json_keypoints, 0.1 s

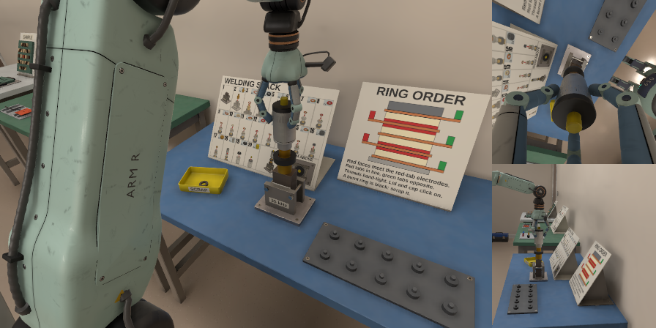R 482 51 281, 0 0 -100, -99 12 0, 51, tips 0 -34 146, 29 17 147, -29 17 147. Base. Camera -42 -220 559, 66 50 -57, 55 -83 -8
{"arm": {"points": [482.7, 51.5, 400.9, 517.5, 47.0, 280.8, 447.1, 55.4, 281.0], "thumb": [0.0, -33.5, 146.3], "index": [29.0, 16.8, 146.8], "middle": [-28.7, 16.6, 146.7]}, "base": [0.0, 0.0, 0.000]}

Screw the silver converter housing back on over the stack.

{"arm": {"points": [482.5, 51.7, 401.0, 507.6, 48.3, 280.9, 456.7, 54.4, 281.0], "thumb": [0.0, -1.6, 131.1], "index": [-10.1, -5.8, 121.5], "middle": [9.3, -5.2, 122.2]}, "base": [-0.1, -0.2, 0.000]}
